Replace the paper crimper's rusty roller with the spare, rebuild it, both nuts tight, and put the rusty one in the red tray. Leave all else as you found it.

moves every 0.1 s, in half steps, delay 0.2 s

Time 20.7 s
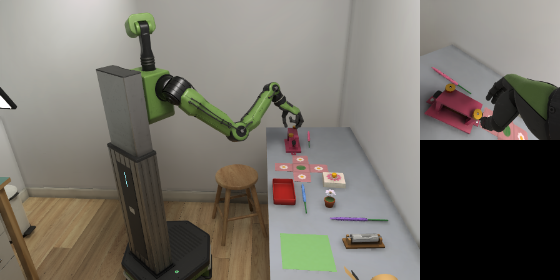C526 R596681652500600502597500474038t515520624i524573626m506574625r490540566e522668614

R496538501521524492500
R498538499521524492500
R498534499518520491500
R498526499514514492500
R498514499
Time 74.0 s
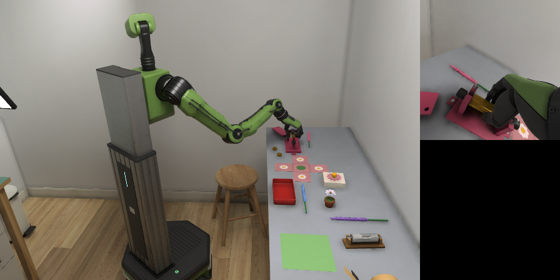C526 R601701665502599511599500485019t515530624i523564625m507564625r490541561e518672620

R498454501498500499500
R501446498r500501497
R508438493498502499500
R526450476497506497500
R544470456497510497500r500501499
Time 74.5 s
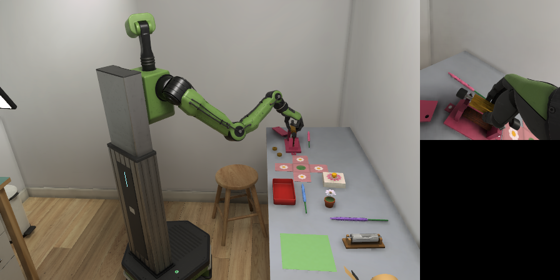C526 R602687665503600509599498485019t515530624i523564625m506564625r490541557e521668621

R561486439497514497500
R572496431497514497500
R568508432497512497500
R556518442499510498500
R540542457500508500500
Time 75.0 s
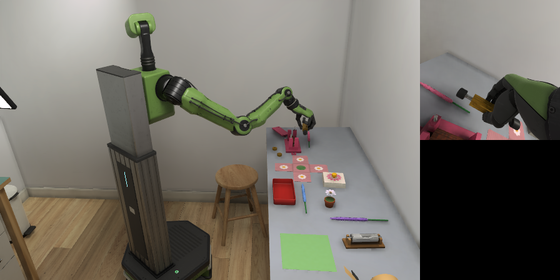C526 R617685650506600506597495474019t515530624i523564625m506564625r490542556e528660618

R527568471502506501500
R519586480502504501500
R516590483504502501500
R511578487504502501500
R507560490505502503500
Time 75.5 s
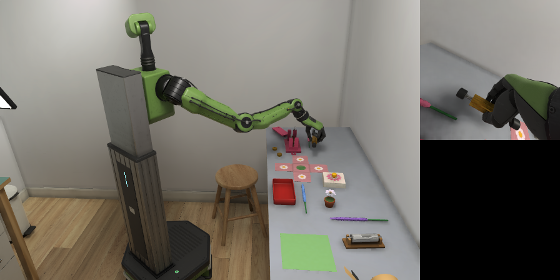C526 R625702642505600508595497469019t515530624i523564625m506564625r490542556e529657618

R503544495
R500534500502498501500
R498520501
hold
hold
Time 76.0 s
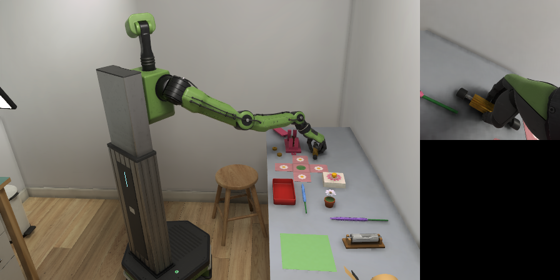C526 R626714641504599510595500469019t515530624i523564625m506564625r490542556e530655621

Rt502525491i499486496m499488495r500501500
Rt501509498i500495499m500496499r500501500
Rt500499500i500501500m500501500r500499500
Rt500498500i499502500m500502500r500499500
R500502500t500497500i499503500m500503500
Rt500497500i500504500m500504500
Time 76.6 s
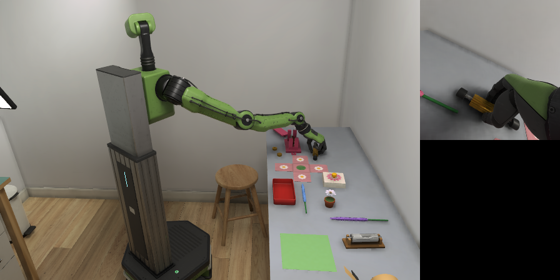C526 R626714641504599510595500469023t515528624i523565626m507565625r490542556e530655621

Rt500489500i500511500m500511500r500499504
Ri501510500m500512500r500498506
Rr500499508
Rm500502500
Rr500500504
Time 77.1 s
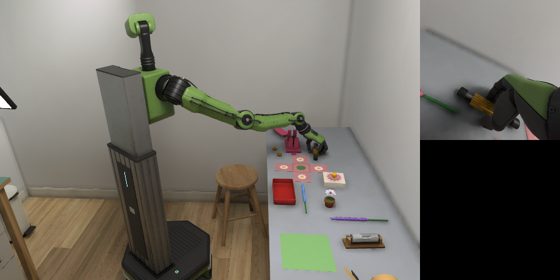C526 R626714641504599510595500469045t515518624i523577626m506578625r490540561e530655621

hold
hold
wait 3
R500494500
R500474500498500501500
R499450502496500501500
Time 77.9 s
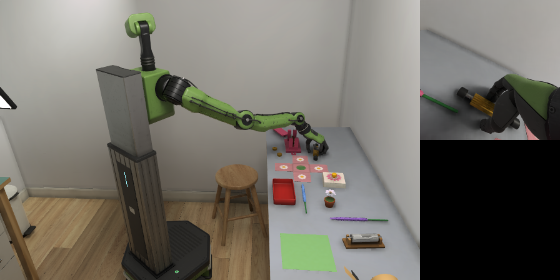C526 R626714641504599510595500469047t515516624i524578626m506578625r490540566e530655621

R492436509494500502500
R482432518495498504500
R471426529495496504500
R461422538494492502500
R456430544496492501500
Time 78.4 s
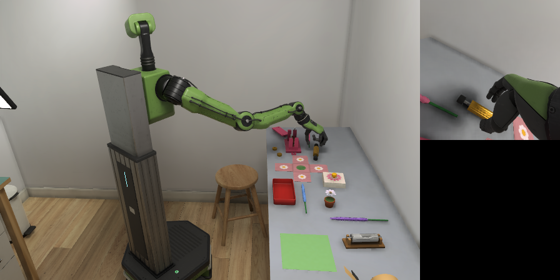C526 R623698644502600506596500470047t515516624i524578626m506578625r490540566e530657619

R453446545498492501500
R447466553502490501500
R439488561502488501500
R437504564504488501500
R441516557506488500500
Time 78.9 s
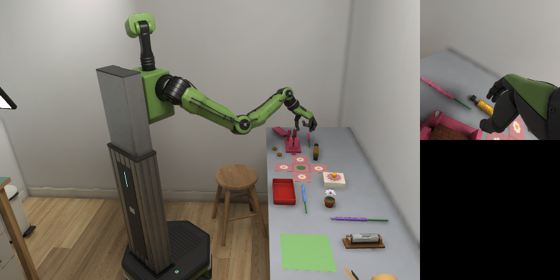C526 R609686657501600506598500479047t515516624i524578626m506578625r490540566e526662621

R461538538506492500500
R481560520
R494570508504498499500
R499570502504500499500
R501566502504500499500
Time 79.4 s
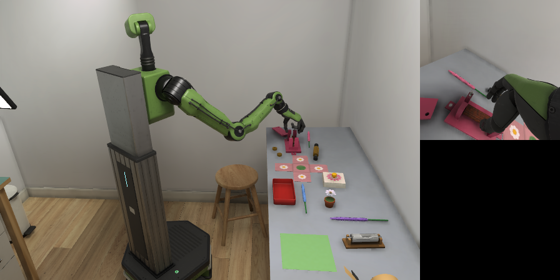C526 R601697665501600510599500485047t515516624i524578626m506578625r490540566e519671621

R501558502504500499500
R500536500
hold
R500500500
hold
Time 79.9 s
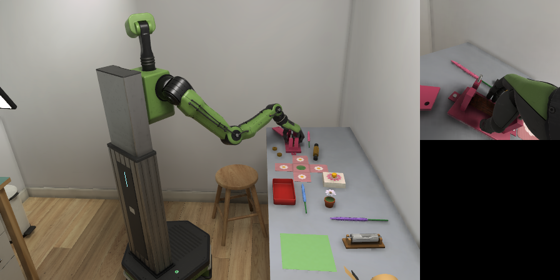C526 R601708665502599512599500485047t515516624i524578626m506578625r490540566e516674620

Rt500504500i500495500m500496500
Rt500505500i500494500m500495500
Rt500505500i500494500m500495500
Rt500504500i500494500m500495500
Rt500504500i500494500m500495500
Rt500504500i500494500m500495500
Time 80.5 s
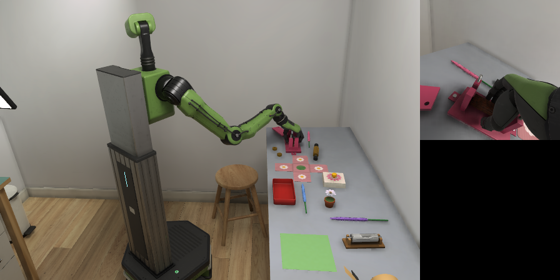C526 R601708665502599512599500485035t515521624i524571626m506572625r490540566e516674620

Rt500504500m500495500
Rt500504500i500500499m500495500
Rt500504500m500495500
Rt500505500m500501500
Rt500505500
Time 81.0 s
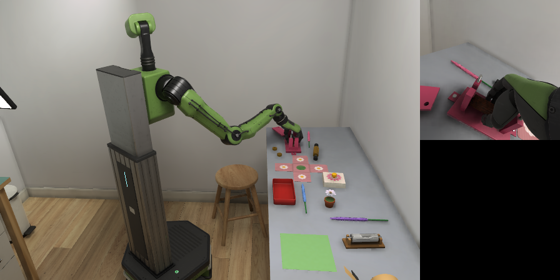C526 R601708665502599512599500485025t515527624i524567625m507566626r490540566e516674620

Rt500501500i500501500m500498499
Rt501512496i499494499m499490497r500500499
Rt502524491i498487497m499484494r500500497
R500496500t503533486i498483495m499481492
R498476501500502500500i498485495r500500497
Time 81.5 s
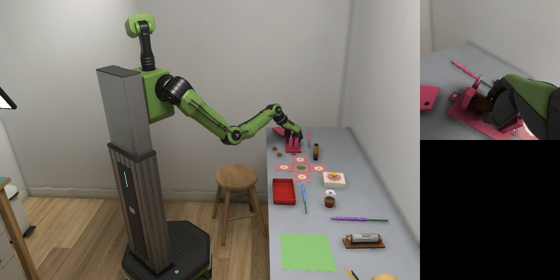C526 R601708665502599512599500485020t515531624i523566625m506566625r490540565e516674620

R500454500500504500500t504532486i498485495m499481492r500500497
R500440500500506500500
R498438501r500500497
R498446501500504500500
R498456501r500501497
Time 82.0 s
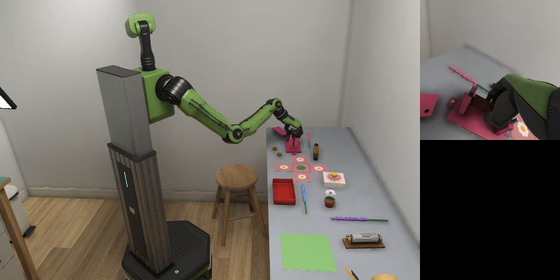C526 R601698665502599512598500482019t515531624i523566625m506566626r490540560e518671621

R496452501500502500500
R492444502
R472452510496492501500t503532486i499484495r500501499
R446468522492482502500
R425482530492474500500
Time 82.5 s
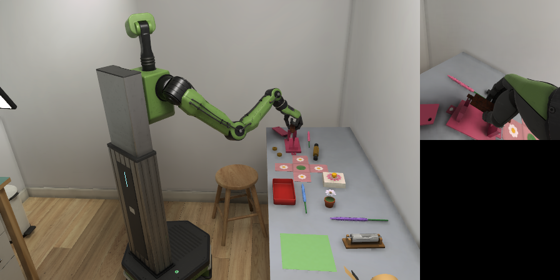C526 R598686666502599511598500483019t516531624i523566625m506565626r490542557e520669622

R414488535492470500500r500501499
R411490536492466500500
R411490538492464500500
R411490536492464500500
R409490537494464502500
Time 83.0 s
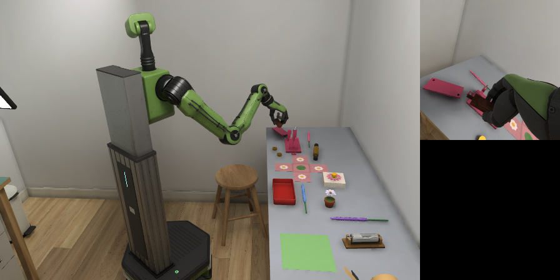C526 R577682674500600504600499510019t516531624i524566625m506565626r490543556e512676624

R409490537496464501500
R409492537498462501500
R409490537498462501500
R412490536498462501500
R424492532500468500500t502532486
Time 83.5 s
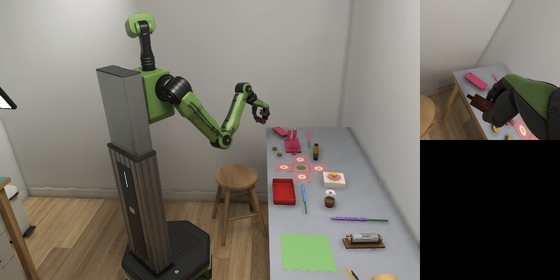C526 R554680682500600500591500541019t516531624i524566625m506565626r490543556e500683630

R441494525501476502500
R467496514501486502500
hold
hold
hold
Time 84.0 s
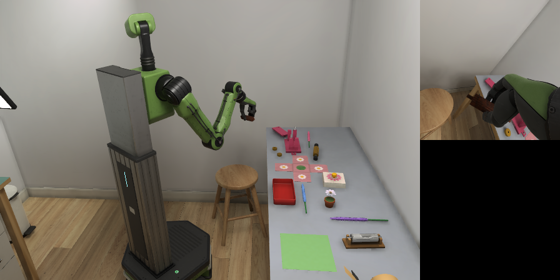C526 R542679687500600500582500557019t515531624i524566625m506565626r490543556e493686636

R498498501
hold
B500500495
B499500488
B498500477
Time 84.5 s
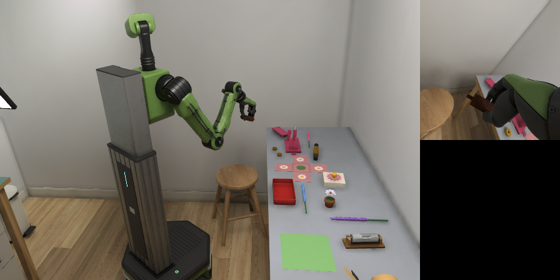C526 R542679687500600500582500557019t515531624i524566625m506565626r490543556e493686636

B498500468
R499498498 B497500459
B497500452
B496500444
R499498498 B496500437
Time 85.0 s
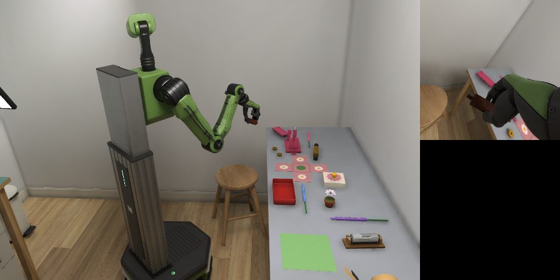C526 R547679670500600500588500547019t515531624i524566625m506565626r490543556e492686626

Rt501531486 B495500431
R499498498500500500500 B495500426
B494500421
B494500418
B494500415
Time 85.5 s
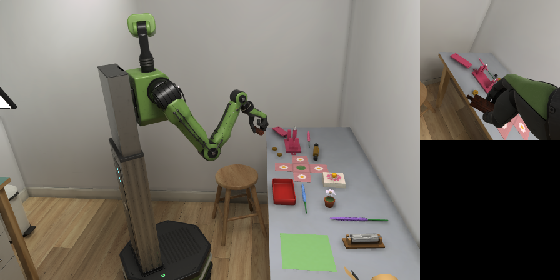C526 R551679635500600500597500523019t514531624i523565625m506565626r490543556e486686605

B494500413
R499498498 B494500412
B494500414
B494500415
B494500418
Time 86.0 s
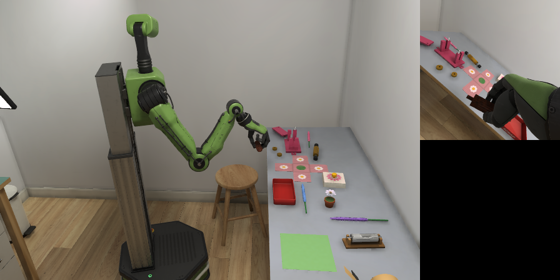C526 R543679592500600500600500493019t514531624i523565625m506565626r490543556e473686583

B494500422
B494500426
R501498502 B495500432
B496500439
B496500446
